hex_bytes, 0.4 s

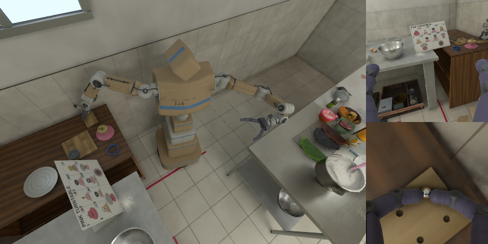R -742 1222 769, -45 89 3, 6 0 100, 8, tips 0 -14 129, 0 11 130. L 474 867 497, -94 7 -34, -34 5 94, 126, tips 0 75 146, 0 -74 147. Base. Camera 1235, 6 85 52, 100 -7 0

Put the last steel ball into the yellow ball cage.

87D78558B8267DA7D2FFF80081A80A8007F07FE802801806800800800000800800800800800800800800800
